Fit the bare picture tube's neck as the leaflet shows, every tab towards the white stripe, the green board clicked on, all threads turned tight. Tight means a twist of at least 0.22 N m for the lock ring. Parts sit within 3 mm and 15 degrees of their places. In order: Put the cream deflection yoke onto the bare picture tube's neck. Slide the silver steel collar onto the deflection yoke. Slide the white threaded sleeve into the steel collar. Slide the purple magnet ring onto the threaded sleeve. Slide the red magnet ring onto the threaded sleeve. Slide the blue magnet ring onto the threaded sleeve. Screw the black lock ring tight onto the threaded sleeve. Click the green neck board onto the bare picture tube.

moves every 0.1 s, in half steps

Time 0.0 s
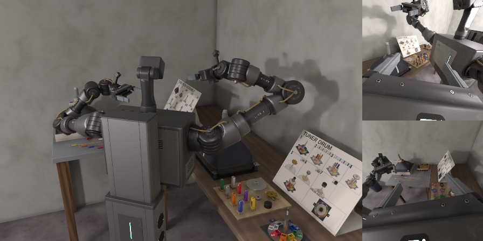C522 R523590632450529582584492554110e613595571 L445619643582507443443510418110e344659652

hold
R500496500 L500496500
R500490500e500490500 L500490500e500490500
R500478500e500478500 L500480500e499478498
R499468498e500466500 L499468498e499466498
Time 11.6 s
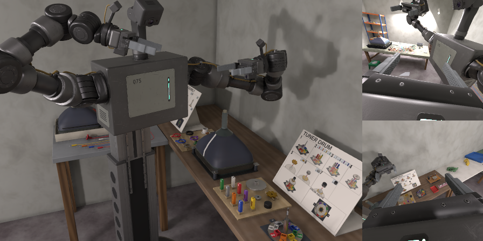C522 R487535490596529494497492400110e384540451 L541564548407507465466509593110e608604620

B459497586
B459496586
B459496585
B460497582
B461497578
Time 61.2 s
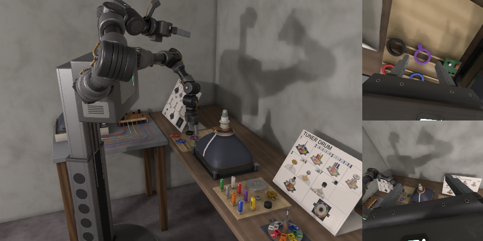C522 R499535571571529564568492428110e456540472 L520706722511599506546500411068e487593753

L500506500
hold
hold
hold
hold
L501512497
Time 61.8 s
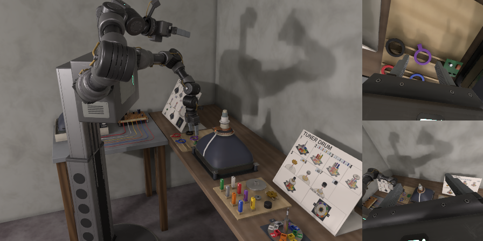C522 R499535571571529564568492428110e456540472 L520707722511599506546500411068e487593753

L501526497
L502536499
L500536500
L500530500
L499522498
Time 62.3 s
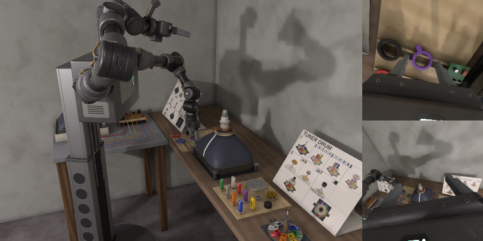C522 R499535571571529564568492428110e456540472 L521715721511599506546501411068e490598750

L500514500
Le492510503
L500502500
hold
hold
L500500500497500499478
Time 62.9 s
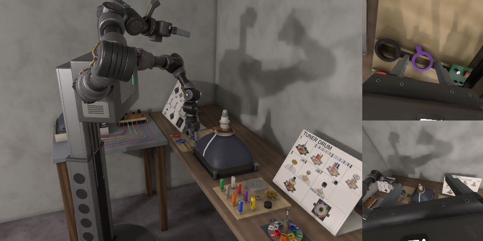C522 R499535571571529564568492428110e456540472 L520717721511599506546500411068e489600750

hold
L500502500500500500500
hold
L502502499
hold
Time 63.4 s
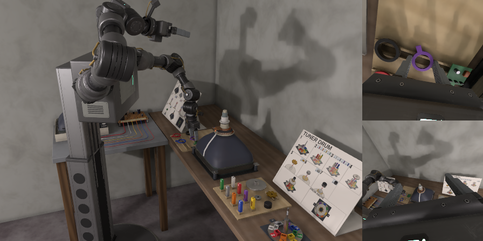C522 R499535571571529564568492428110e456540472 L521717721511599506546500411053e489600750

hold
L500502500500500500490
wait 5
L500486500
L500468500500498500500
L504446494500494500500
L506432487499488503500
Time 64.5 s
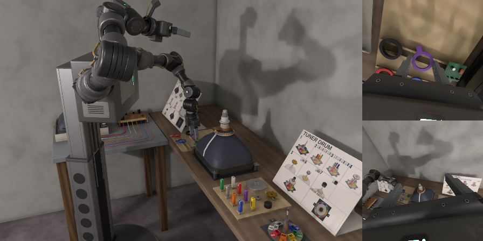C522 R499535571571529564568492428110e456540472 L521711721511599506547500412052e487597752

L511432479499476503500
L514440474499466503500
L514446469499462503500
L516448469499460503500
L516450469499460503500e529478481
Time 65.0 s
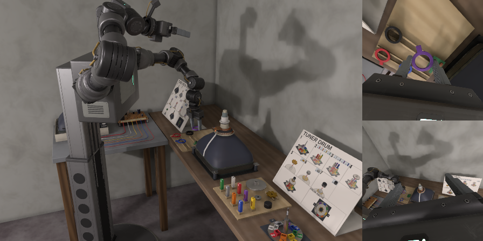C522 R499535571571529564568492428110e456540472 L524695714508599507570499429052e490591751

L516448469497460503500e527476481
L515448467497460503500e525478482
L515448467497462503500e524478483
L517446466498462501500e525478480
L518448468498460501500e522476484
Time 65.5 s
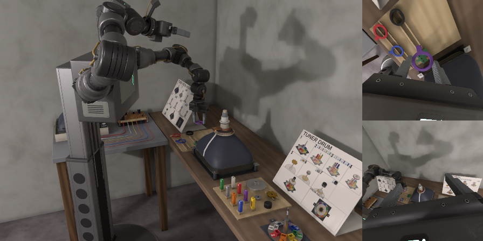C522 R499535571571529564568492428110e456540472 L528682706504600506590500457052e497585747

L517448466496460501500e523472481
Re500500500 L515448467496460501500e526460478
Re500500500 L515448467496460501500e525454476
L515448467498462501500e523456475
L517446466498462501500e521454475
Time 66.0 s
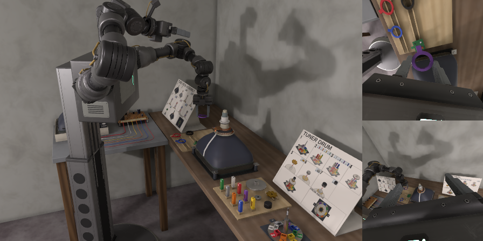C522 R499535571571529564568492428110e456540472 L533668697501600504600499491052e503575741

L518448468496460501500e518450474
L517446466496460501500e516450475
L515448467496460499500e514456474
L517448466497460499500e512454474
L517448466497462499500e511462477
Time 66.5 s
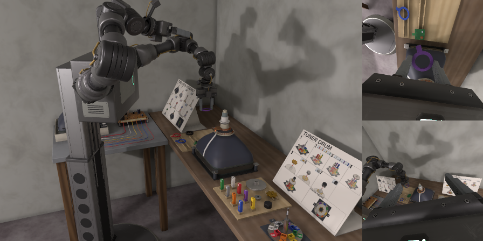C522 R499535571571529564568492428110e456540472 L537655689500600502596500526052e506563735

L517452466497462499500e510464475
L519454465497462499500e511458471
L521460465497460499500e512462468
L522462460497460499500e512470470
L521468458497460499500
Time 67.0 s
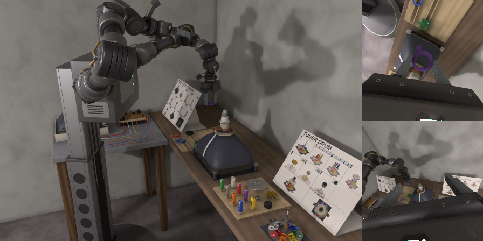C522 R499535571571529564568492428110e456540472 L542643680501600500582499558052e509554727

L521472458497462499500
L523478459497462497500
L525482457497462497500e516482462
L526486454497462497500e516474456
L525488452499460496500
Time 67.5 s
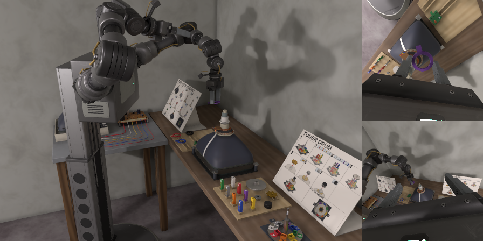C522 R499535571571529564568492428110e456540472 L548638669503600498557500582052e513549718

L527494452499460496500
L526500450499462496500
L527504452499464498500
L526506454499464498500
L522506460499470496500
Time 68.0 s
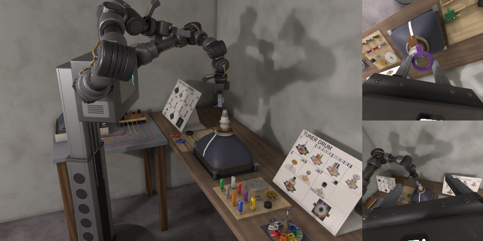C522 R499535571571529564568492427110e456540472 L555638656506600499526499597052e519550706

L518506468499476496500
L511504479499484498500
L507502489
L502502495500496500500
hold
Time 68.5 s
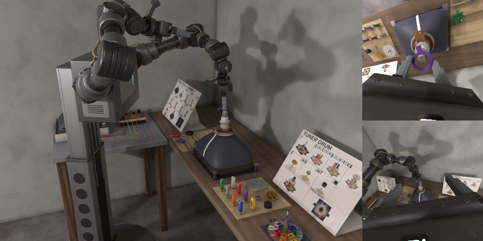C522 R499535571571529564568492428110e456540472 L558639651507600500513499599052e521552700

L500500500
hold
hold
L500508500500502500500
L498520501501502502500
L498532501e505514496
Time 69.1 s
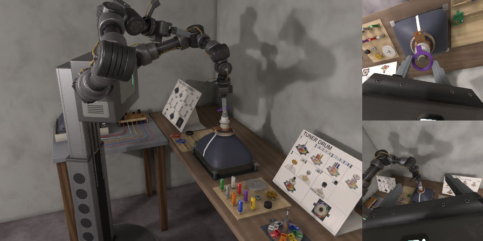C522 R499535571571529564568492428110e456540472 L558641651507600500514499599052e522553700

L499538498e506518498
L499536498e506520498
L500532500e504518501
L500524500
L500518500
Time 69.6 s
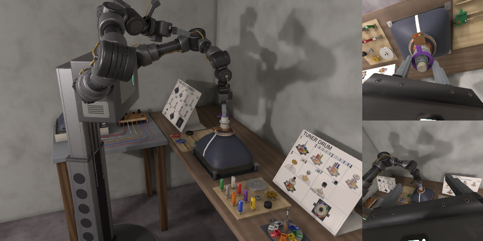C522 R499535571571529564568492428110e456540472 L558650651506600500514499599052e523557699

L502510499
L504504501
L506500500
L506502500499500503500
L504502501500500513500
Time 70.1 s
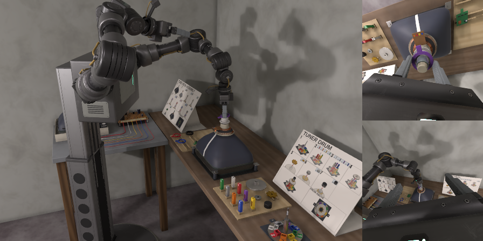C522 R499535571571529564568492428110e456540472 L559651651504600500514500599052e524559698

L504504499503500525500
L502508499506500528500
L500510500504500524500
L498512501502500512500
L498514501
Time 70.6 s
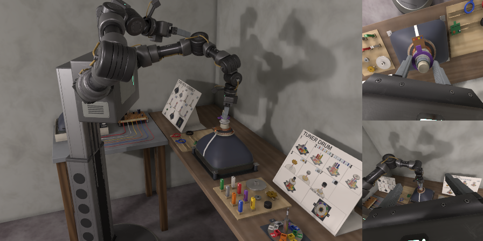C522 R500535571571529564568492428110e456540472 L559653650486599502514500599052e526561689

L496518501500500500500
L498520501
L500520500
L502516499
L500508500
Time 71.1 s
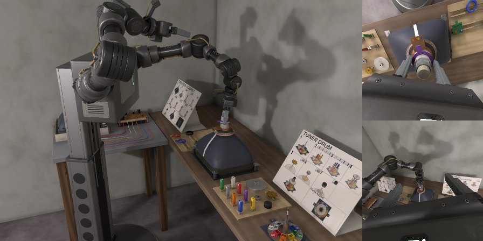C522 R499535571571529564568492428110e456540472 L559657651486599502514500599052e527565688

hold
L498502501
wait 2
L500500500500500500516
L500498500
hold
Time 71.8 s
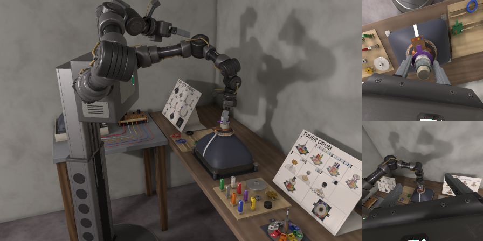C522 R499535571571529564568492428110e456540472 L558657651486599502514500599058e527565688

hold
hold
hold
hold
L500484500
L500466500
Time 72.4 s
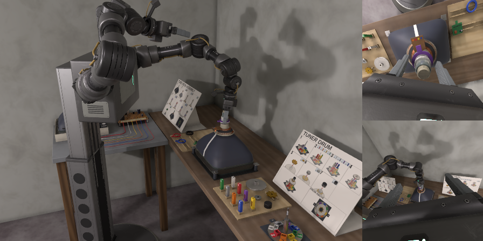C522 R499535571571529564568492428110e456540472 L558656651486599502514500599068e527564688

L498442501e491456503
L496426506
L483424523499500498500
L465440545498498494500e471442566
L446472569499496492500e462456595
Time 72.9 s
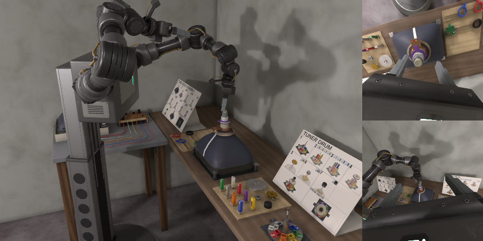C522 R499535570571529564568492428110e456540472 L555640655488599502514500599068e522552696

L435498584499494492500e460482611
L432520587499494492500e458510613
L437532583499494492500e456518608
L439544578499494492500e457532599
L442552574499494492500e457546592
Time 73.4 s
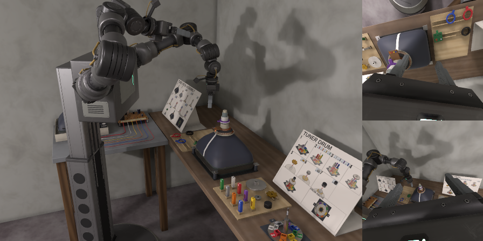C522 R499535571571529564568492428110e456540472 L539645676496600501508500600068e511553724

L443564572499494492500e456552584
L444570569499494492500
L448572568498494490500
L448572568500494489500
L448572566501494491500
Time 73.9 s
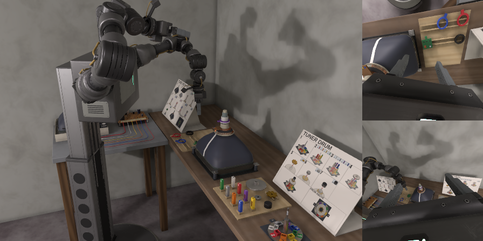C522 R499535571571529564568492428110e456540472 L525663694505600500503500600068e499567744

L448572566501494491500e431572568
L448572566499494492500
L448572568500494489500
L450572567500494489500e412552551
L448572568501494491500e409546548
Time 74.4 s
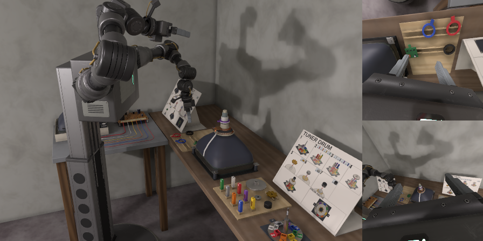C522 R499535571571529564568492428110e456540472 L512682711513599500498500600068e480582759

L448570566501494491500e413528542
L448570566500494489500e418516532
L449570565498494490500e424514524
L452566562499494492500
L458556554501496491500
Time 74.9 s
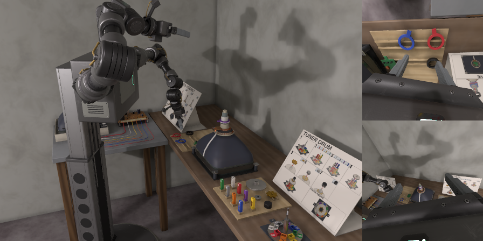C522 R499535571571529564568492428110e456540472 L499700728520598501492500600068e461588766

L467544544502496493500
L481528528501498496500
L488516515499498496500
L494508507
hold
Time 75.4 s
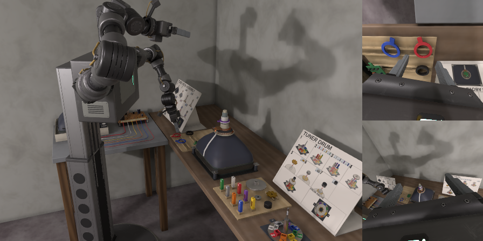C522 R499535571571529564568492428110e456540472 L494707735524597502490500599068e456588768

hold
hold
L499514498
L497526497501500502500
L494534496e518524491
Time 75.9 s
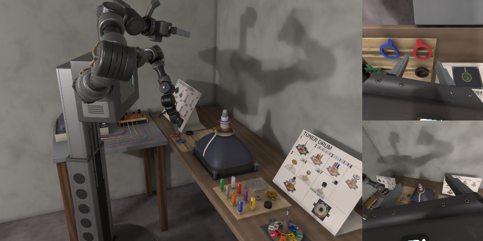C522 R499535571571529564568492428110e456540472 L493710735524597502490500599068e459590767

L497534497
L496532499
L502522499
L501514497
L500508500
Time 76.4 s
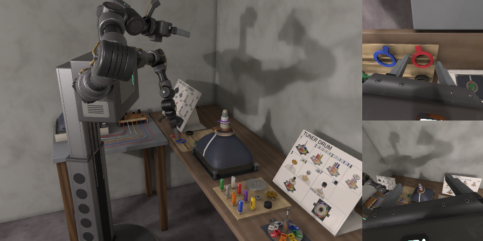C522 R499535571571529564568492428110e456540472 L493716734524597502490500599068e462595765

hold
hold
hold
L500498500500500500478
L500500500
hold
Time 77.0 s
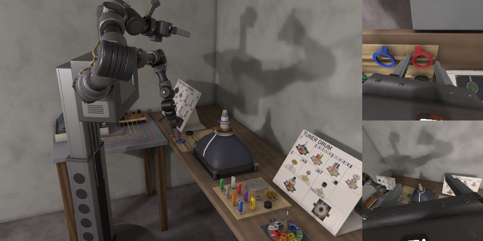C522 R499535571571529564568492428110e456540472 L493717735524597503490499599054e462595765

hold
hold
hold
L500500494500500500490
hold
hold
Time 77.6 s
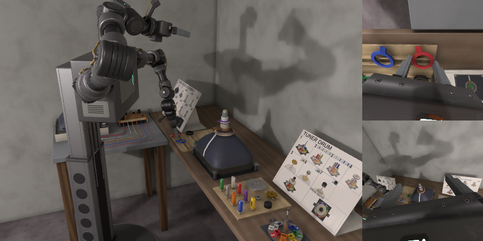C522 R499535571571529564568492428110e456540472 L493717735524597503490499599053e462595765

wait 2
L500486494
L501466491
L509438484498500501500
L520418473499502503500
L535414455499504504500
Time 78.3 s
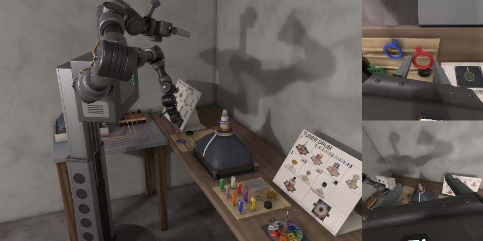C522 R499535571571529564568492427110e456540472 L495706732523597502491500600053e458589767

L547416442500504506500
L554420433500506506500
L556422433500506506500
L556422433500506506500
L554422433500506506500e585490465
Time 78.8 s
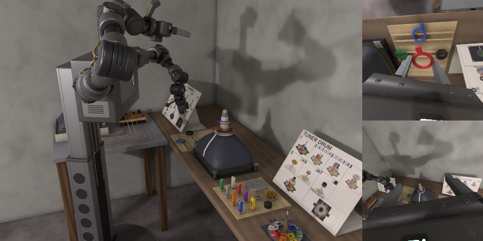C522 R499535571571529564568492427110e456540472 L507685716519598501495500600053e468588764

L554420433502506506500e592480460
L554420433502506506500e592474454
L556420431500506506500e588462451
Re499502498 L556422431500506506500e588442442
L554422431500506506500e581420436
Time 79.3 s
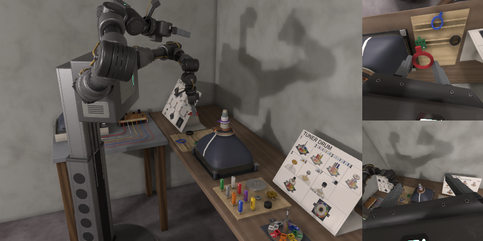C522 R499535571571529564568492428110e456540472 L521664699514599500501500600053e490579752

L552422434500506506500e571408431
L554420433500506506500e560400427
L554422433500506506500e551408424
L557428428500506506500e546424423
L560438425500506506500e546444417
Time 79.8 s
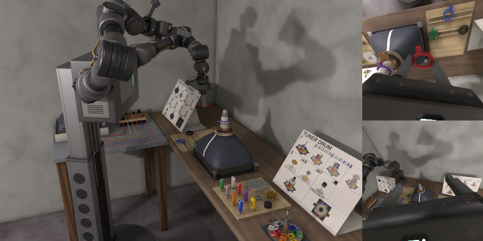C522 R499535571571529564568492427110e456540472 L535645682508600500506499600053e506556733

L566450418500508506500e547446406
L567464416499508504500e545456401
L568480413501506504500
L567492416501506504500
L559504427499506504500
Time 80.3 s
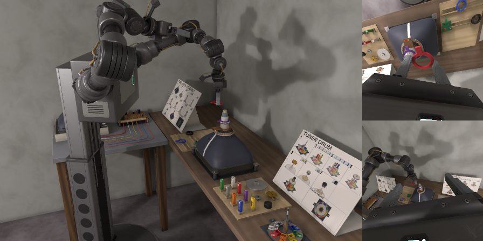C522 R499535571571529564568492427110e456540472 L552636660503600501512499599053e518548707

L547510442499504503500
L531510463501502502500
L520506478500502500500
L507502491
hold
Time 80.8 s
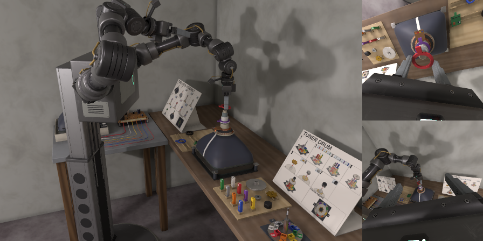C522 R499535571571529564568492428110e456540472 L560638650501600501515499599053e522550695

hold
hold
hold
L498514501
L498528501503498501500
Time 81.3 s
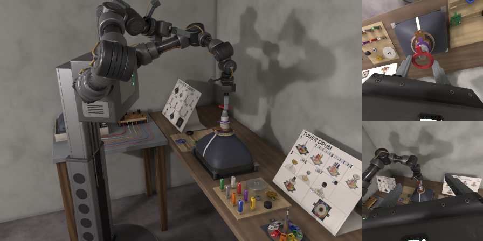C522 R499535571571529564568492428110e456540472 L560639650501600500515499599053e522550696

L498538501
L500540500e506518493
L500536500
L500528500
L498522501
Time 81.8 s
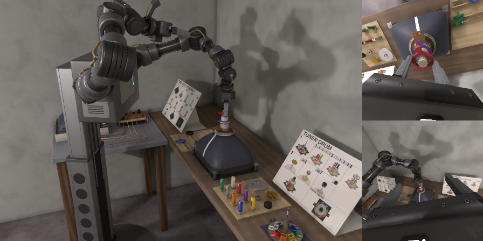C522 R499535571571529564568492428110e456540472 L560648650501600502514498599053e524555694

L498520501
L498512501
L496504501
L494500500
L492500501499500498500
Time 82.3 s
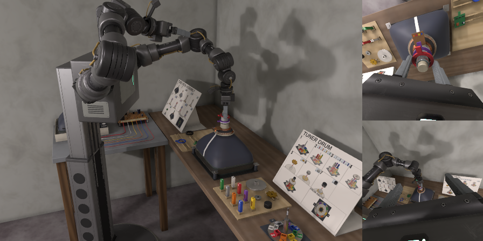C522 R499535571571529564568492428110e456540472 L559651651501600502514498599053e524557695

L494502502499500485500
L496504501497500475500
L498506501497500474500
L500506500496500478500
L502510499497500486500
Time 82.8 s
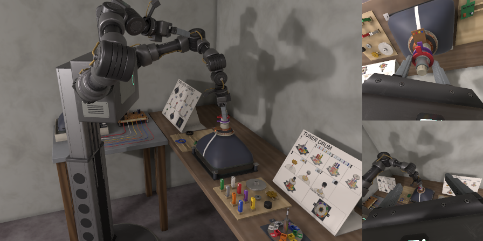C522 R499535571571529564568492428110e456540472 L559652651519598499514498599053e523558701

L502514499
L502514499e504522505
L502514499e504524505
L501514502e503520503
L498514501
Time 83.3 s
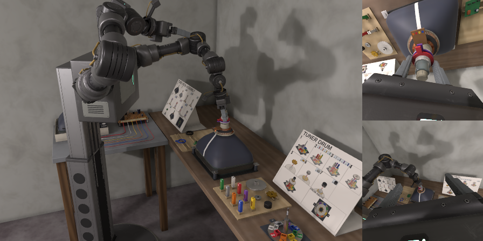C522 R499535571571529564568492428110e456540472 L559656651521598499513498599053e523563703

hold
hold
hold
hold
L501502502500500500515
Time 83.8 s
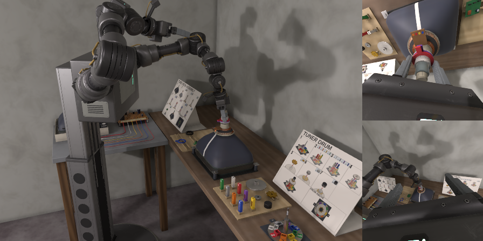C522 R499535571571529564568492428110e456540472 L559656650522598498513499599053e524563703

L501500502
hold
hold
hold
hold
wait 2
